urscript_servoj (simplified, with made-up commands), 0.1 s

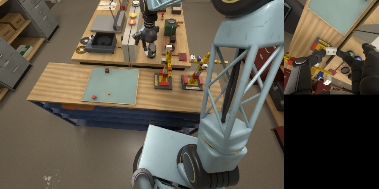R joints -22 27 14 97 -7 56 -5, 633 365 1137, 2 2 -100, 73 69 3, 31, tips 0 -30 176, 30 100 173, 0 25 178, -30 111 168. Torso joints 564. Base. Camera 3 222 1697, 47 13 -87, 28 -96 0
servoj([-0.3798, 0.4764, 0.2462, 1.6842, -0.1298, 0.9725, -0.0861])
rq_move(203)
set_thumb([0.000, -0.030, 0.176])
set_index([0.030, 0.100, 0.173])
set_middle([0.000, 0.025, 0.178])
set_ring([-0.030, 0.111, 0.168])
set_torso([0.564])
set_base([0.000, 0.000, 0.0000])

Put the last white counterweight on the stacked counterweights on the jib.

servoj([-0.3353, 0.4156, 0.2138, 1.6858, -0.1030, 1.0383, -0.0476])
rq_move(228)
set_thumb([0.000, -0.025, 0.174])
set_index([0.030, 0.100, 0.174])
set_middle([0.000, 0.019, 0.176])
set_ring([-0.030, 0.112, 0.168])
